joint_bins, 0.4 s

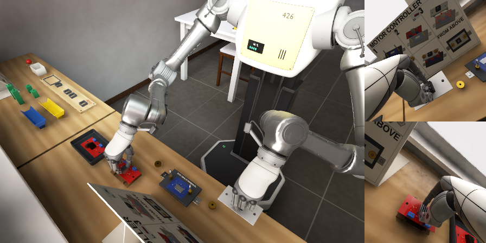R joints 34 27 -37 92 17 -75 46, 717 -189 40, 0 0 -100, 100 0 0, 7, tips 16 33 134, 17 65 135, 7 48 75, -11 43 66. L joints 29 37 -36 123 20 -94 54, 603 203 129, 0 0 -100, -100 0 0, 14, tips 15 -29 134, 16 -69 136, 7 -49 67, -11 -47 61. Torso joints 756. Base. Camera 924 274 690, -55 -49 -68, -66 75 0

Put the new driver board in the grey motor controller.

137 127 132 150 132 98 132 0 128 129 128 128 128 128 128 128 126 128 129 125 128 128 128 128 128 128 128 0 127 128 128 128 128 128 128 128 128 128 128 128 128 128 128 128
